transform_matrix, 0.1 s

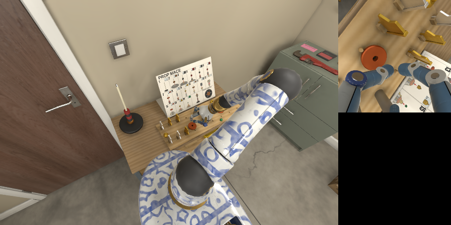R 371 -259 95, 35 40 -85, 89 15 44, 53, tips 0 -10 147, 13 7 146, -68 39 147. Base. Head -29 54. Camera 4 116 867, 51 -28 -81, -48 -88 0
matrix: -0.301 0.886 0.353 0.371 0.904 0.148 0.402 -0.259 0.304 0.440 -0.845 0.095; gripper: 0.053; thumb: 0.000 -0.010 0.147; index: 0.013 0.007 0.146; middle: -0.068 0.039 0.147
base: 0.000 0.000 0.000
head: -0.499 0.948

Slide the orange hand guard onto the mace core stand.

matrix: -0.288 0.888 0.358 0.358 0.908 0.134 0.398 -0.245 0.305 0.440 -0.845 0.076; thumb: 0.000 -0.011 0.147
head: -0.498 0.946
